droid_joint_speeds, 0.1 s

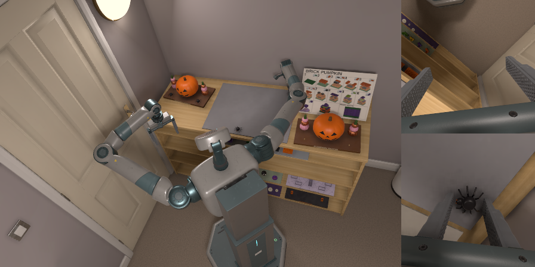R joints 71 67 -67 44 -107 88 -86, 538 -825 24, -7 -13 -99, 88 -47 0, 50. L joints 113 34 -87 112 -67 97 -100, 507 127 293, 0 0 -100, 0 100 0, 128. Torso joints 677. Base. Camera -650 233 1581, 62 -17 -76, -47 -86 -20

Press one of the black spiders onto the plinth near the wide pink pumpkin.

[0.00, 0.00, 0.00, -0.01, 0.00, 0.00, 0.00, 0.61, 0.00, 0.00, 0.00, 0.00, 0.00, 0.00, 0.00, 0.00, 0.000, 0.000, 0.000, 0.00]
